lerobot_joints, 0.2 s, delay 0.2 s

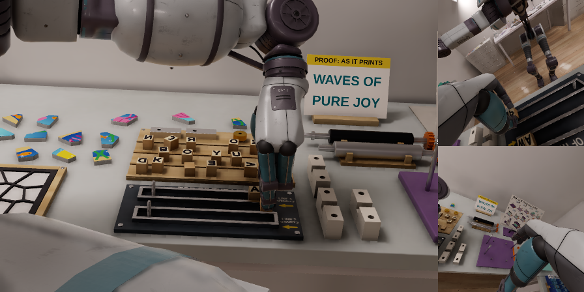R joints 128 63 -62 101 -105 89 -146, 774 -385 313, 0 0 -100, 100 0 0, 119, tips 21 -14 152, 30 130 154, 6 130 155. L joints 131 12 -100 67 134 -92 -103, 749 -83 60, 1 -1 -100, 91 42 0, 6, tips 22 -40 153, 24 -77 154, 9 -56 79. Torso joints 282. Camera 26 -273 502, 84 32 -45, 37 -93 5
{"right_j1.pos": 128.3, "right_j2.pos": 63.3, "right_j3.pos": -61.9, "right_j4.pos": 101.0, "right_j5.pos": -105.3, "right_j6.pos": 89.3, "right_j7.pos": -146.0, "right_grip.pos": 100, "right_thumb_x.pos": 21.3, "right_thumb_y.pos": -13.5, "right_thumb_z.pos": 151.9, "right_index_x.pos": 30.0, "right_index_y.pos": 129.6, "right_index_z.pos": 153.6, "right_middle_x.pos": 5.7, "right_middle_y.pos": 130.2, "right_middle_z.pos": 154.5, "left_j1.pos": 131.0, "left_j2.pos": 12.5, "left_j3.pos": -99.7, "left_j4.pos": 66.8, "left_j5.pos": 134.0, "left_j6.pos": -91.8, "left_j7.pos": -103.3, "left_grip.pos": 5, "left_thumb_x.pos": 21.7, "left_thumb_y.pos": -40.1, "left_thumb_z.pos": 152.7, "left_index_x.pos": 24.2, "left_index_y.pos": -77.4, "left_index_z.pos": 154.2, "left_middle_x.pos": 8.8, "left_middle_y.pos": -56.2, "left_middle_z.pos": 78.5, "t1.pos": 281.8}

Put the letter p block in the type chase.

{"right_j1.pos": 128.3, "right_j2.pos": 63.3, "right_j3.pos": -61.9, "right_j4.pos": 101.0, "right_j5.pos": -105.3, "right_j6.pos": 89.3, "right_j7.pos": -146.0, "right_grip.pos": 100, "right_thumb_x.pos": 21.2, "right_thumb_y.pos": -13.5, "right_thumb_z.pos": 151.9, "right_index_x.pos": 30.0, "right_index_y.pos": 129.5, "right_index_z.pos": 153.6, "right_middle_x.pos": 5.7, "right_middle_y.pos": 130.2, "right_middle_z.pos": 154.5, "left_j1.pos": 129.7, "left_j2.pos": 12.3, "left_j3.pos": -99.7, "left_j4.pos": 66.5, "left_j5.pos": 132.9, "left_j6.pos": -91.2, "left_j7.pos": -103.7, "left_grip.pos": 0, "left_thumb_x.pos": 22.7, "left_thumb_y.pos": -49.7, "left_thumb_z.pos": 149.9, "left_index_x.pos": 25.5, "left_index_y.pos": -67.9, "left_index_z.pos": 151.4, "left_middle_x.pos": 8.8, "left_middle_y.pos": -56.3, "left_middle_z.pos": 78.4, "t1.pos": 281.7}
